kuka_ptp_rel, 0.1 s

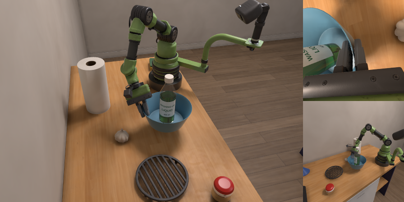R joints -1 51 106 -85 -40 -100, 364 109 106, 26 57 -78, 61 -72 -33, 8. Camera 932 488 707, -67 -41 -62, -53 85 0

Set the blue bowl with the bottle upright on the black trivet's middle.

PTP_REL {A1 -1.27, A2 1.25, A3 -5.10, A4 -4.18, A5 1.34, A6 7.76}
GRIP(0.2)
